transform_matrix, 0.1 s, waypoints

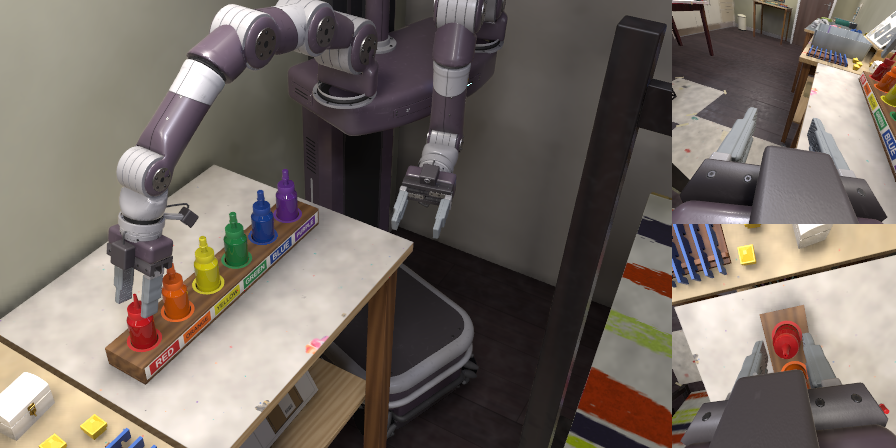R 237 -765 129, 8 -27 -96, -96 -29 0, 47. L 347 -252 99, 51 -82 -26, -85 -53 0, 68. Base. Camera 1146 -1083 997, -61 49 -62, 63 78 0
right matrix: 0.279 -0.957 0.078 0.237 -0.918 -0.290 -0.269 -0.765 0.280 0.004 -0.960 0.129; gripper: 0.047
left matrix: 0.138 -0.848 0.512 0.347 -0.218 -0.530 -0.819 -0.252 0.966 0.002 -0.258 0.099; gripper: 0.068
base: 0.000 0.000 0.000

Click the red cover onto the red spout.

right matrix: 0.279 -0.957 0.079 0.236 -0.918 -0.290 -0.271 -0.765 0.282 0.004 -0.959 0.145
left matrix: 0.137 -0.848 0.512 0.347 -0.224 -0.530 -0.818 -0.252 0.965 -0.003 -0.263 0.100
base: 0.000 0.000 0.001
